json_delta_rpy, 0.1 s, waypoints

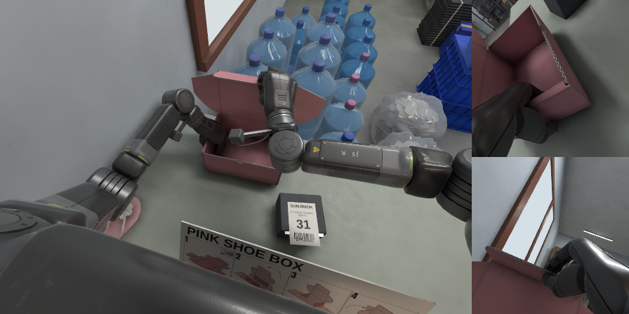R 532 98 296, 77 41 -48, 52 3 85, 0, tips 16 41 123, 20 53 125, 5 54 125, -14 54 123, -28 54 110. L 475 240 20, 1 12 -99, -16 98 12, 5, tips 16 -37 123, 21 -56 124, 4 -59 124, -12 -61 121, -29 -60 109. Base. Head 17 56. Camera 58 22 667, 53 16 -83, 29 -96 0

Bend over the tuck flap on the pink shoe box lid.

{"right": {"position": {"x": 0.0, "y": -0.3, "z": -18.9}, "rotation": {"roll": 0.5, "pitch": -4.9, "yaw": -0.4}, "thumb": {"thumb_x": 2.0, "thumb_y": 23.4, "thumb_z": -11.6}, "index": {"index_x": -0.4, "index_y": -15.4, "index_z": -6.9}, "middle": {"middle_x": -0.6, "middle_y": -7.2, "middle_z": -3.9}, "ring": {"ring_x": 1.5, "ring_y": -7.7, "ring_z": -3.1}, "little": {"little_x": 0.1, "little_y": -1.8, "little_z": -0.5}}, "left": {"position": {"x": -3.7, "y": -0.1, "z": -7.3}, "rotation": {"roll": 0.6, "pitch": 1.3, "yaw": 0.3}, "grip": 0.01, "thumb": {"thumb_x": 2.8, "thumb_y": -14.1, "thumb_z": -5.1}, "index": {"index_x": -0.7, "index_y": 5.4, "index_z": -2.0}, "middle": {"middle_x": 0.4, "middle_y": 3.4, "middle_z": -1.1}, "little": {"little_x": -0.1, "little_y": 2.0, "little_z": -0.5}}, "base": {"forward": 0.1, "left": 0.5, "turn_left": 0.0}, "head": {"pan": 0.2, "tilt": -0.6}}
